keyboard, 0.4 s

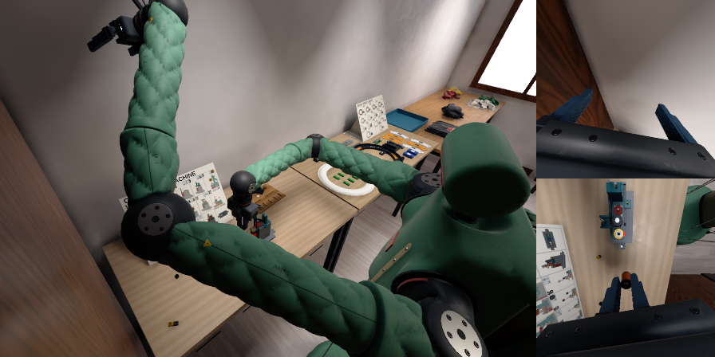R -55 754 689, 0 100 0, 83 0 -56, 18. L -407 162 763, -85 46 24, 38 24 89, 110. Base. Camera 950, 4 60 80, 100 -6 0

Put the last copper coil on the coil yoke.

R> d74 f6 w52 e12 x4 L> d1 w1
